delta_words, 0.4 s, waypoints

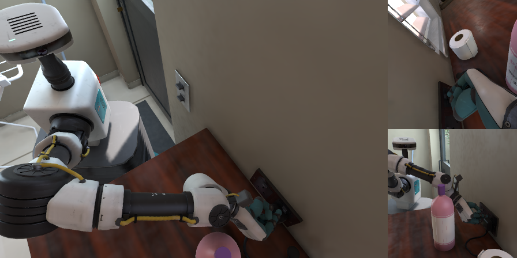R 210 598 104, 83 41 38, 23 37 -90, 0, tips 21 44 80, 18 48 125, 6 44 74, -10 40 66, -22 39 60. Camera 709, 0 86 51, 100 0 0

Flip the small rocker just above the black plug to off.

R right 13 down 10 away 9 tipaway 0t500500500i500500500m500500501r500500500l500499501
